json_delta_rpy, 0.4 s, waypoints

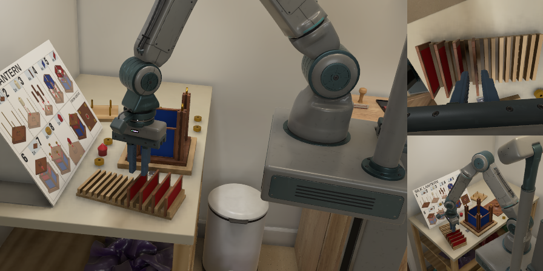R 454 192 82, 0 0 -100, 100 -9 0, 19. Base. Camera 170 1045 619, 14 -89 -44, -98 -20 8

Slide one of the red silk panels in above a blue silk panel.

{"arm": {"position": {"x": 0.5, "y": 0.0, "z": -34.2}}, "base": {"forward": 0.1, "left": 0.0, "turn_left": 0.0}}
